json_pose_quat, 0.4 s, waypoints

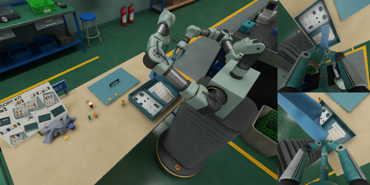R 473 -132 351, 2 61 -79, 27 -76 -59, 0, tips 0 -8 149, 7 6 149, -3 5 146. L 491 62 478, 0 -3 -100, 100 1 0, 1, tips 0 4 148, 8 -6 148, -9 -6 148. Base. Camera 18 794 1062, 42 -48 -77, -70 -71 5
{"right": {"position": [0.473, -0.132, 0.351], "rotation": [0.319, -0.938, -0.125, -0.052], "gripper": 0.000, "thumb": [0.000, -0.008, 0.149], "index": [0.007, 0.006, 0.149], "middle": [-0.003, 0.005, 0.146]}, "left": {"position": [0.491, 0.062, 0.478], "rotation": [0.013, 0.705, 0.709, -0.010], "gripper": 0.001, "thumb": [0.000, 0.004, 0.148], "index": [0.008, -0.006, 0.148], "middle": [-0.009, -0.006, 0.148]}, "base": [0.000, 0.000, 0.000]}

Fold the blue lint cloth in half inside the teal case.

{"right": {"position": [0.473, -0.126, 0.330], "rotation": [0.376, -0.914, -0.137, -0.062], "gripper": 0.005, "thumb": [0.000, 0.008, 0.140], "index": [-0.010, -0.006, 0.137], "middle": [0.009, -0.006, 0.137]}, "left": {"position": [0.490, 0.056, 0.483], "rotation": [0.003, 0.702, 0.712, 0.001], "gripper": 0.004, "thumb": [0.000, -0.011, 0.140], "index": [-0.009, 0.005, 0.137], "middle": [0.008, 0.005, 0.137]}}
